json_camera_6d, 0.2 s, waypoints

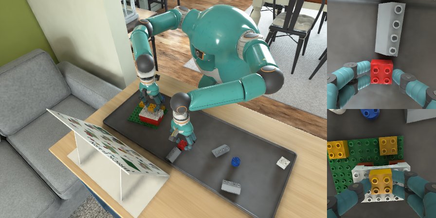R -53 -13 976, 7 69 72, 90 27 -35, 25, tips 0 -22 145, 12 20 146, -12 21 145. L 80 141 885, 9 69 72, -81 -36 46, 29, tips 0 23 146, 12 -23 147, -12 -23 147. Base. Camera 775, -8 -69 -72
{"right": {"position": [-0.053, -0.013, 0.976], "rotation": [0.433, -0.675, 0.597, 0.898, 0.271, -0.346], "gripper": 0.025, "thumb": [0.000, -0.022, 0.145], "index": [0.012, 0.020, 0.146], "middle": [-0.012, 0.021, 0.145]}, "left": {"position": [0.080, 0.141, 0.885], "rotation": [-0.576, 0.624, -0.529, -0.812, -0.363, 0.457], "gripper": 0.029, "thumb": [0.000, 0.023, 0.146], "index": [0.012, -0.023, 0.147], "middle": [-0.012, -0.023, 0.147]}, "base": [0.000, 0.000, 0.000]}

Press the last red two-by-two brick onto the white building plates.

{"right": {"position": [-0.052, -0.012, 0.976], "rotation": [0.433, -0.676, 0.596, 0.898, 0.270, -0.347], "gripper": 0.010, "thumb": [0.000, 0.010, 0.130], "index": [0.012, -0.006, 0.134], "middle": [-0.012, -0.002, 0.136]}, "left": {"position": [0.080, 0.142, 0.885], "rotation": [-0.576, 0.624, -0.529, -0.812, -0.363, 0.457], "gripper": 0.012, "thumb": [0.000, 0.004, 0.138], "index": [0.012, -0.009, 0.142], "middle": [-0.012, -0.008, 0.142]}, "base": [0.000, 0.000, 0.000]}
